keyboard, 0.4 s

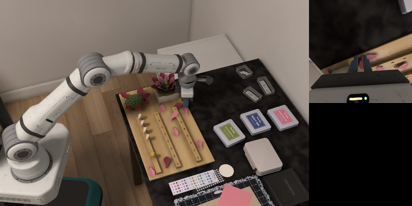R 112 1231 1041, 0 100 0, -1 0 -100, 15. Base. Camera 1258, -1 76 65, 100 2 0

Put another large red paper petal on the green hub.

> f1 x3
